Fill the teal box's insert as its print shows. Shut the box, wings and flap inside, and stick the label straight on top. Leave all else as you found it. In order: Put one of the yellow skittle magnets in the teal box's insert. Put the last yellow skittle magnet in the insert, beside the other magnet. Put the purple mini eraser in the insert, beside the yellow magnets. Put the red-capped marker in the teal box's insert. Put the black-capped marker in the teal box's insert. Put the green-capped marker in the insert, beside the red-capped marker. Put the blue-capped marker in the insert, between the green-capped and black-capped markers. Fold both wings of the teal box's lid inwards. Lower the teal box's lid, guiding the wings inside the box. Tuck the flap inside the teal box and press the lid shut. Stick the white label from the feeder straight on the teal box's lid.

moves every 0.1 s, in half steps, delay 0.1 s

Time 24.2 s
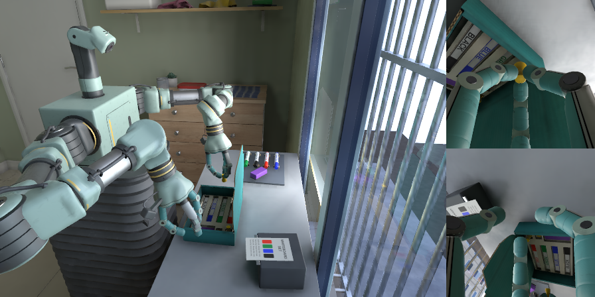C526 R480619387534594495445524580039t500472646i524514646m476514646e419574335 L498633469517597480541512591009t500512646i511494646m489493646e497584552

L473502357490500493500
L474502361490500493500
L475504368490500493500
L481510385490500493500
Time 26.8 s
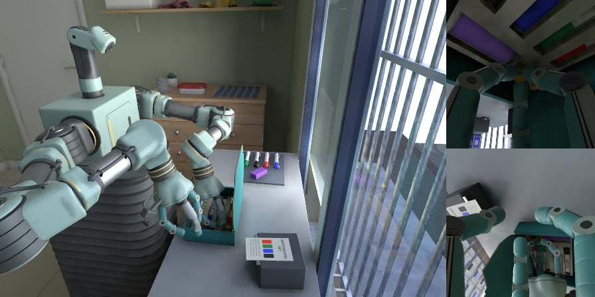C526 R480618387534594495445524580039t500472646i524514646m476514646e419574335 L494648425523593472541517590009t500512646i511494646m489493646e497595509

L500502500
hold
hold
hold
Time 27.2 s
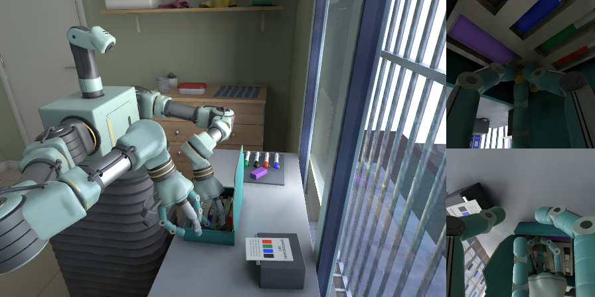C526 R480618387534594495445524580039t500472646i524514646m476514646e419574335 L494649424523593472541517590009t500511646i511494646m488494646e497596509

Lt500496498i496503498m505503498
Lt500501500i500501500m501500500
Lt500502500i501499500m499499500
Lt500503500i502499500m498499500
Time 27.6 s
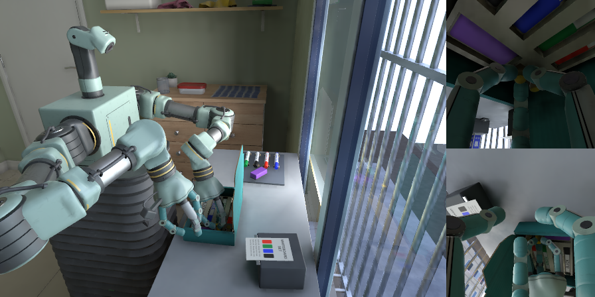C526 R480618387534594495445524580039t500472646i524514646m476514646e419574335 L494649424523593472541517590010t500512646i511494646m488493646e497596509

Lt500503500i503498500m497498500
hold
Lt500503500m499499500
Li502499500
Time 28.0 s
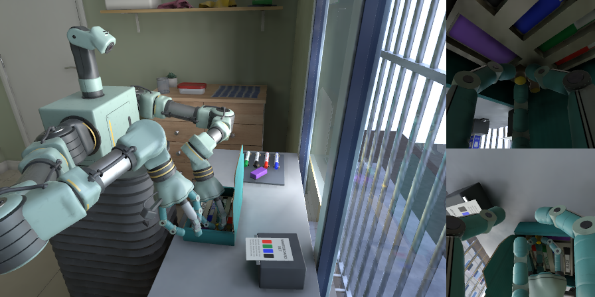C526 R480619387534594495445524580039t500472646i524514646m476514646e419574335 L494649424523593472541517590016t500516646i514492646m485492646e497596509

L496486504
L493470510t500501500m499500500
L488446522t500501501i501499501
L484422541
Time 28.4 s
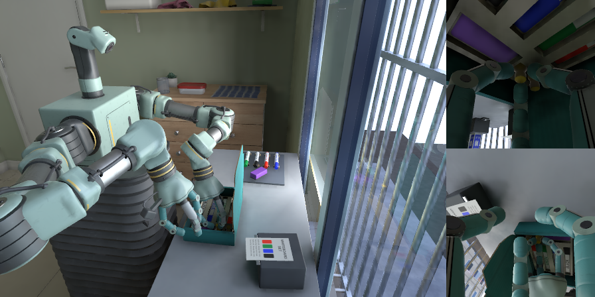C526 R480618387534594495445524580039t500472646i524514646m476514646e419574335 L493647424523593472541517590019t500518646i515491646m485491646e497595509

L483418563499496501500
L489430586500490503500m500499500
L497454606501480507500t500508500i507496500m493495501
L505474620504468510500t500517500i515492500m486491501
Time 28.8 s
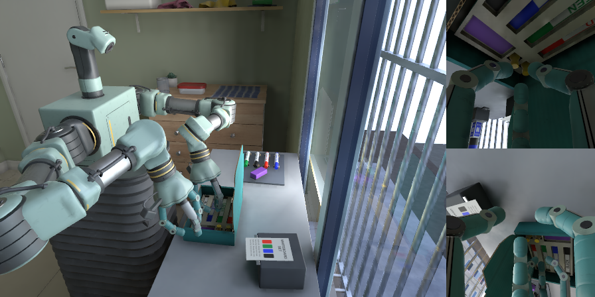C526 R480618387534594495445524580039t500472646i524514646m476514646e419574335 L491636433523593472540517590021t500518647i516490647m484491646e499588516

L510484632505458514500t500520500i518490500m483490500
L512492639505454514500
L512494644507454516500
L513496646507454516500
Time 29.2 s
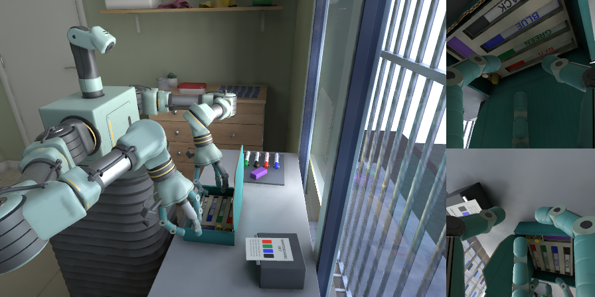C526 R480618387534594495445524580039t500472646i524514646m476514646e419574335 L493633453522595479520517596057t500538647i532482647m469482647e500586532

L515494645505452517500
L517496642504452516500
L525496632504452516500
L538500619507452516500
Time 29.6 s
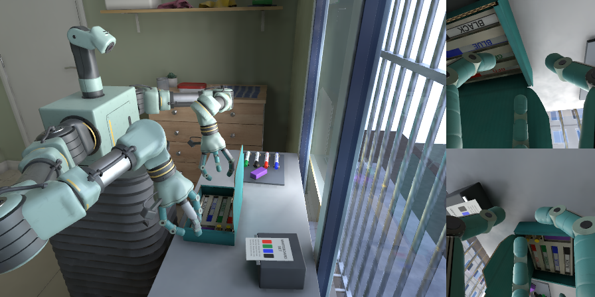C526 R480618387534594495445524580039t500472646i524514646m476514646e419574335 L495632473518597485496516599063t500540647i535480647m466480646e497587552

L559502601507452516500
L585506585507452516500
L611510566505452514500
L628512549505452514500
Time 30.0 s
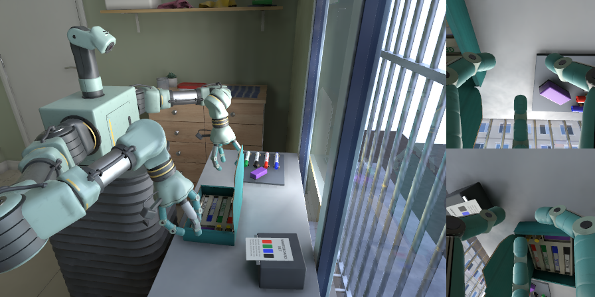C526 R480618387534594495445524580039t500472646i524514646m476514646e419574334 L502633492512599493469511594063t500540647i535480647m466480646e492587566

L634514535505454514500
L630512528504458513500
L610510522504464510500
L583508517504472507500
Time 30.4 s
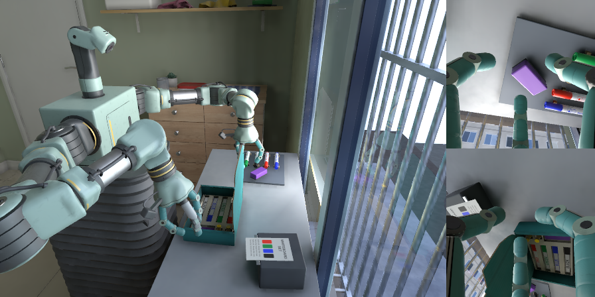C526 R480618387534594495445524580039t500472646i524514646m476514646e419574334 L524635500503600498442504582063t500540647i535480647m466480646e493586565

L555504511503482503500
L528500506501490501500
hold
hold
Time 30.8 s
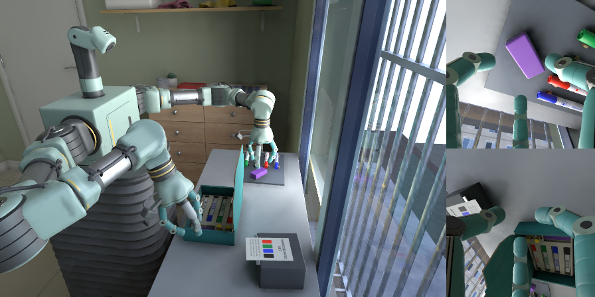C526 R480618387534594495445524580039t500472646i524514646m476514646e419574334 L536637503500600500432500574063t500540647i535480647m466480646e495585560

hold
hold
L499510501
L497524503
L497540503
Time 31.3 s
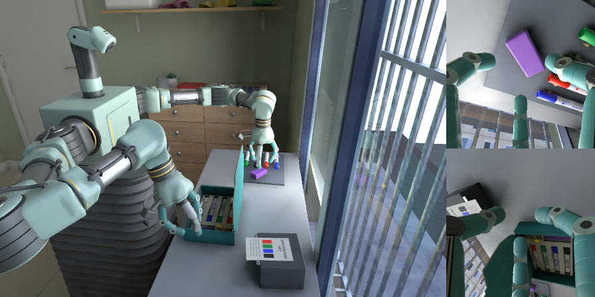C526 R480618387534594495445524580039t500472646i524514646m476514646e419574334 L536638503500600500432500573063t500540647i535480647m466480646e495585559

L499546504
L499546504
L499538504
L497532503
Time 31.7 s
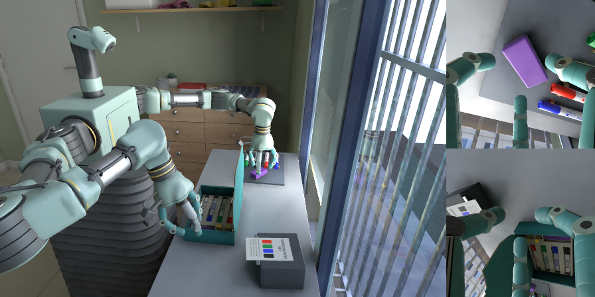C526 R480618387534594495445524580039t500472646i524514646m476514646e419574334 L536645503500600500432500573063t500540647i535480647m466480646e494590560

L497524503
L496516501
hold
hold
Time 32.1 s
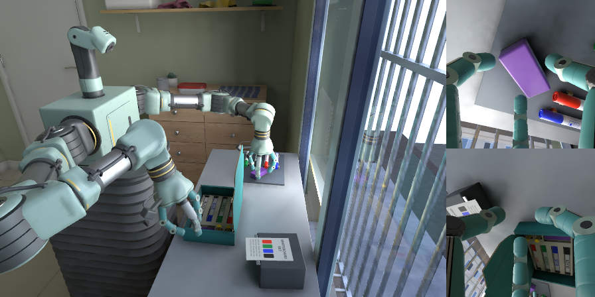C526 R480618387534594495445524580039t500472646i524514646m476514646e419574334 L536649503500600500432500573063t500540647i535480647m466480646e494593560

L499498501500502500500t500495500i496502500m503502500
Lt500494500i495503500m504502500
Lm504502500
Lt500494500i495503500m504502500
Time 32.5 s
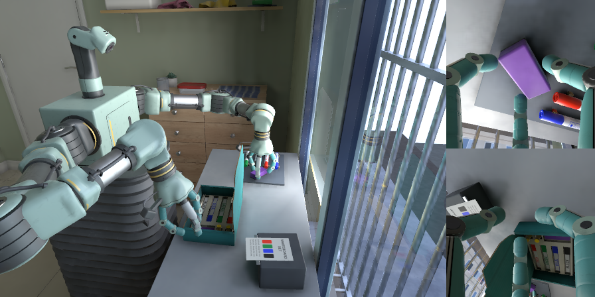C526 R480618387534594495445524580039t500472646i524514646m476514646e419574334 L536649503500600500432500574056t500535647i531482647m469482646e494593560

Lt500494500i495503500m504503500
Lt500494500i495503500m504503500
Lt500499500i499501500m504503500
Lm504503500
Lt500500499m505503500
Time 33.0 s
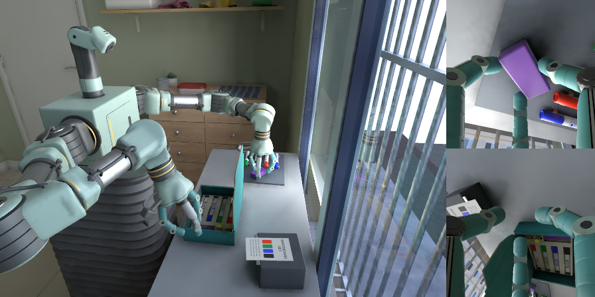C526 R480618387534594495445524580039t500472646i524514646m476514646e419574334 L536649503500600500432500574047t500531647i527484647m472484647e494593560

hold
Lt500497499i498501499m501501499
Lt500492498i493504498m505504498
Lt500488496i488507495m510507495
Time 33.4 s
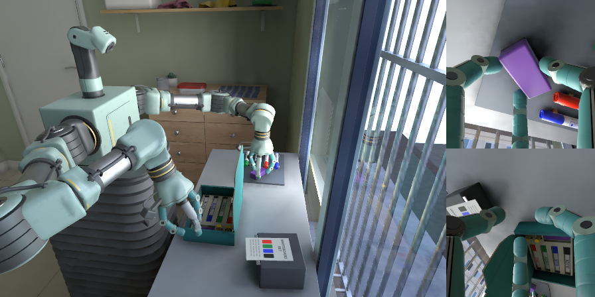C526 R480618387534594495445524580039t500472646i524514646m476514646e419574334 L536649503500600500432500574046t500532647i527484647m475485647e494593560

Lt500486495i486509494m514509494
Li490509496m512510495
Lt500487496i495509498m506510497
Li494508497m505508497
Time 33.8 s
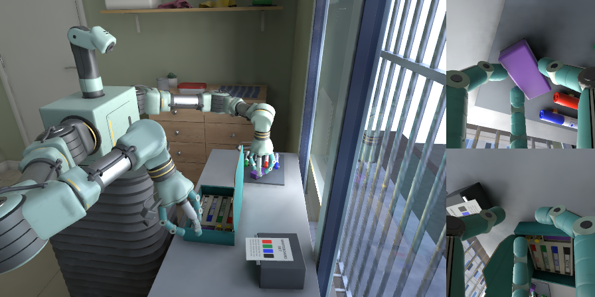C526 R480618387534594495445524580039t500472646i524514646m476514646e419574334 L536649503500600500432500574034t500530646i518485644m483485644e494593560

Lm505508497
hold
hold
L499480501i498507498m504508497
